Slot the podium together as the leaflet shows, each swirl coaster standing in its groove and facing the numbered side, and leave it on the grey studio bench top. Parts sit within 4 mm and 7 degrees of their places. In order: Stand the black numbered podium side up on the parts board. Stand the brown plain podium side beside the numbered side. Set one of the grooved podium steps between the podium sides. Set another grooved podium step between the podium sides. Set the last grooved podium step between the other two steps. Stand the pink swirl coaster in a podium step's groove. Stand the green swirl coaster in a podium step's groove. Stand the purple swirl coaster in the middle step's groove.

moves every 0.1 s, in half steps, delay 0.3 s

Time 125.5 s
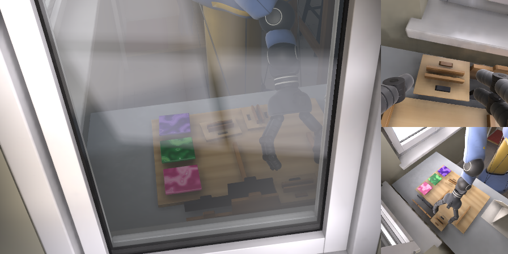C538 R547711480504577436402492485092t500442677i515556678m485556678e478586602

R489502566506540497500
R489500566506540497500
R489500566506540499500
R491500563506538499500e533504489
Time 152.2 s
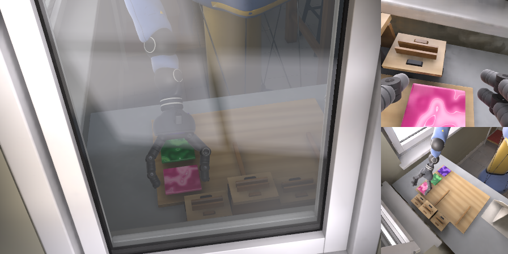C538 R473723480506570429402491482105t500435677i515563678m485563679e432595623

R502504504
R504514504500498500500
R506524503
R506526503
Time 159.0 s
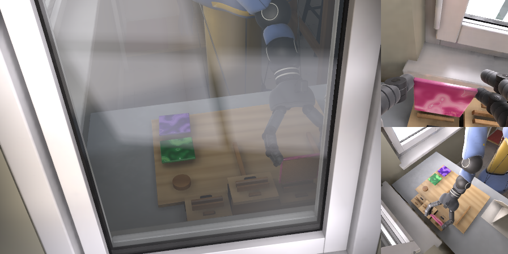C538 R547696466508560421402489483094t500444678i515563678m485558679e480581604

R502512504
R503512506
R499510508
R499508512
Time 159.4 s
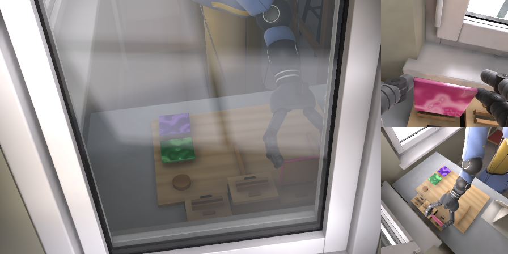C538 R548698466507561421402489483094t500444678i515563678m485558679e481582603

R497504514
R499502514
R499502514
R499504514
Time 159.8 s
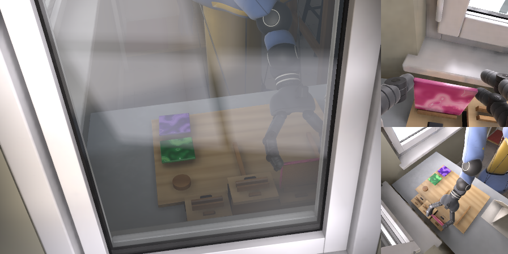C538 R548701467507561421402489483094t500444678i515563678m485558679e481583603

R499502512
R499500508
hold
R498498504
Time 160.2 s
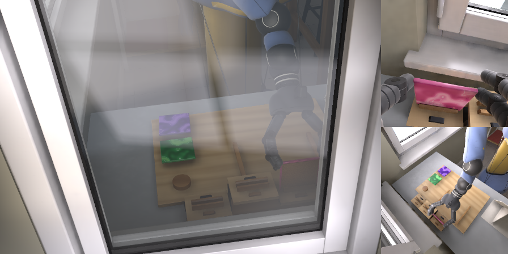C538 R548702469507560421402489483094t500444678i515563678m485558679e481583603

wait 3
Rt500490500m500509500
Rt500487499m500512499
R500496502t500485498m500514498
Rt500494499m500505499
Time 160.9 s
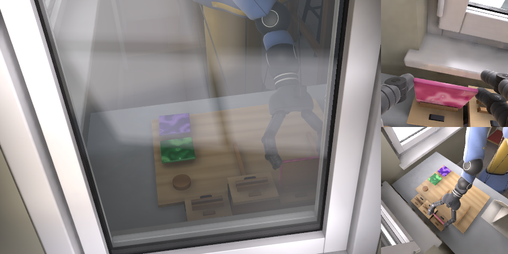C538 R547702470507560421402489483094t500444678i515563678m485558679e480583603

Rt500501500m500499500
Rm500496500
Rt500503500
hold
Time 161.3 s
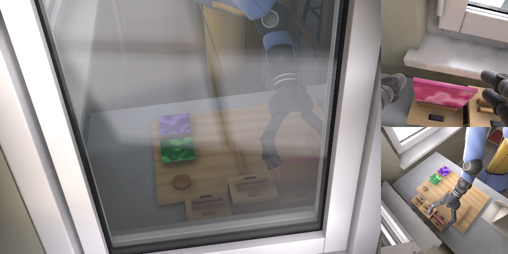C538 R547702470507561421402489483114t500430676i515563678m485571678e480583603

hold
hold
hold
R502496504
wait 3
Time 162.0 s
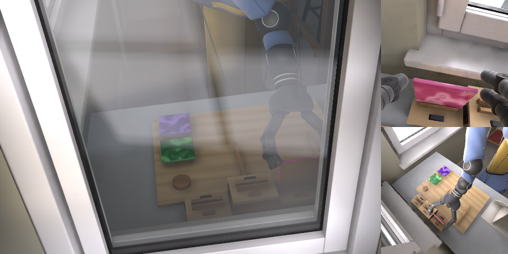C538 R547702470507561421402489483108t500434677i515563678m485567678e480583603

R500482504i500499500m500499500
R497470506t500504500i500496500m500495500
R484464516t500501500i500499500m500498500
R467468530502500500500t500506500i500496500m500495500e454496517
R447482548504500500500t500499500i500503500m500499500
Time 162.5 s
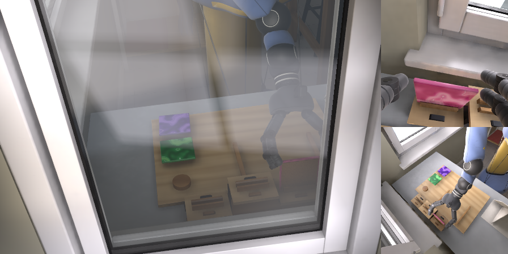C538 R548702470507561421402489483108t500434677i515563678m485567678e480582603

R428496560504500500500
R420508565504500502500i500503500m500501500
R417516567506500501500
R416520565506502501500
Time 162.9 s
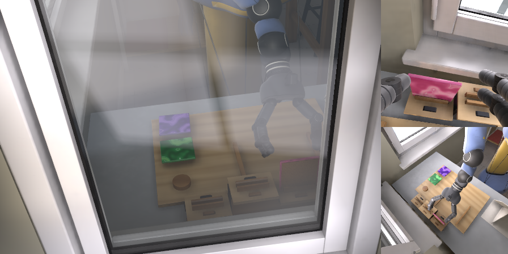C538 R541696476507562422402489482101t500438677i515560678m485562678e470579609

R414520561506502501500
R413518557506502501500
R411520556506502501500
R407522552506500501500
